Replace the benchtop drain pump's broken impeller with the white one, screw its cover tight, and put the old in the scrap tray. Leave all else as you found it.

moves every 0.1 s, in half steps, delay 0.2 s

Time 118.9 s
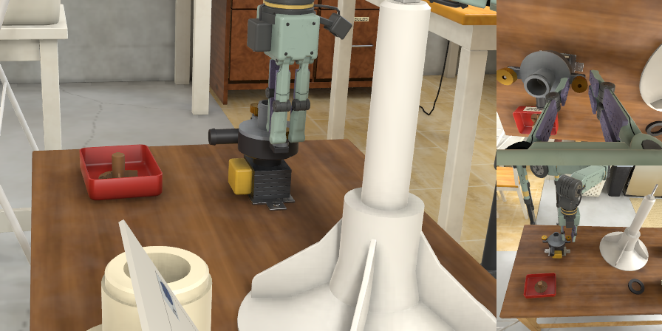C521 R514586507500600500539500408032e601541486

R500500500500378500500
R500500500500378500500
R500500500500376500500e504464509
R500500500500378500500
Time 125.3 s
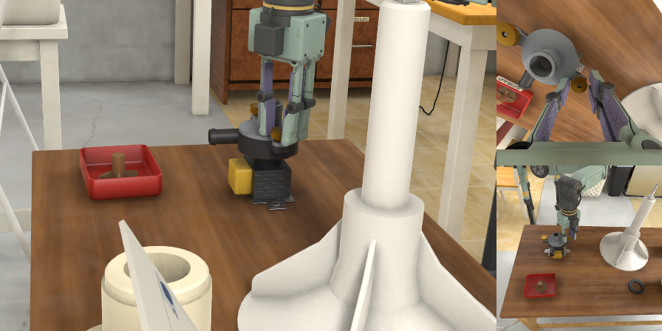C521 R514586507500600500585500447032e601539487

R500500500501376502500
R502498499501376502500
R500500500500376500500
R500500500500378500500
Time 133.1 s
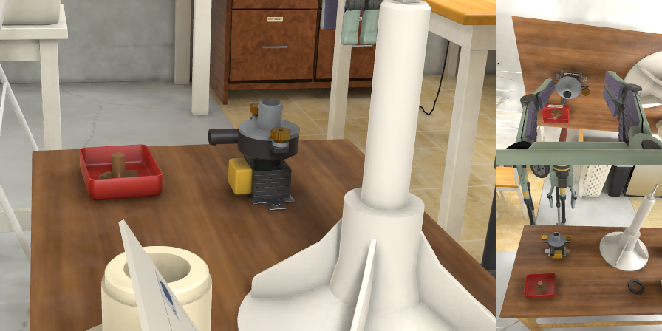C521 R533556519500600500533500406080e613526489

done
